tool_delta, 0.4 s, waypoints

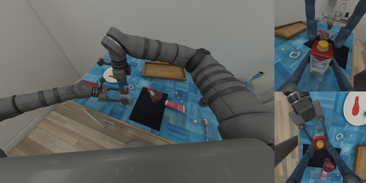R -75 412 325, 0 100 0, 7 0 100, 46. L -74 497 325, 91 40 12, 13 0 -99, 55. Camera 567, 0 81 59, 100 0 0

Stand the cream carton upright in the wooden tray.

R440497450500500500500 L524500489500500500494
